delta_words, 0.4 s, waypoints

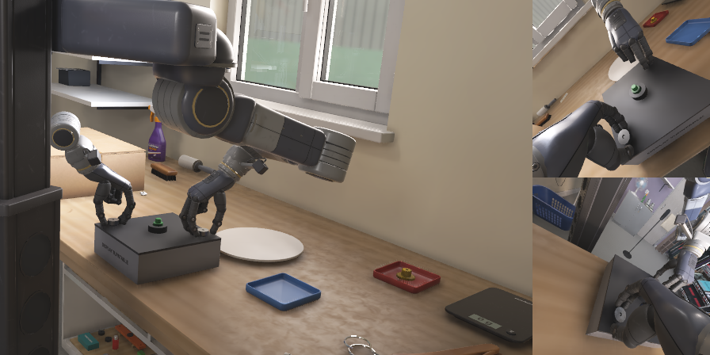R -103 434 1264, -1 100 0, -90 -1 -44, 30, tips 13 24 124, 23 67 125, 5 71 126, -9 40 61, -22 40 55. L -317 435 1284, -1 100 0, -79 -1 -62, 30, tips 17 -24 124, 24 -68 125, 5 -69 125, -10 -40 63, -21 -40 56. Base. Camera 523, 2 23 97, 100 -9 0

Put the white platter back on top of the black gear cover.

R right 0 tipaway 0 open 7t501497500i500507500m500502499r500500503l500500503 L up 1 near 1 open 7t498503500i500496500m501496500r500500502l500501502 B500500500
